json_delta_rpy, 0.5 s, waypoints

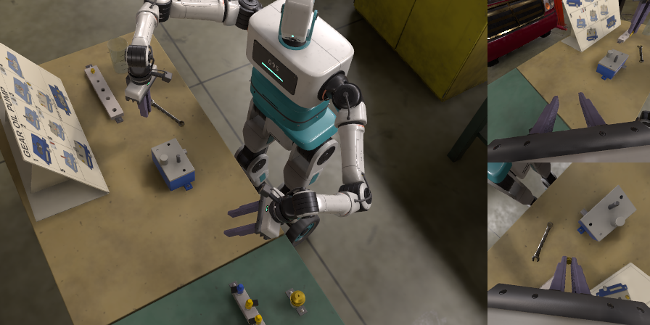R 522 -190 1110, 0 0 -100, 88 48 0, 12. L 581 309 1154, 45 -54 -71, -77 -64 0, 50. Base. Camera 1066 788 2564, -39 -37 -85, -75 65 6

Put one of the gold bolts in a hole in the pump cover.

{"right": {"position": {"x": -3.7, "y": 102.6, "z": 4.4}, "rotation": {"roll": -0.1, "pitch": -0.1, "yaw": 20.8}, "grip": 0.00}, "left": {"position": {"x": -0.2, "y": 0.3, "z": 0.0}, "rotation": {"roll": -0.1, "pitch": 0.0, "yaw": 0.0}}}
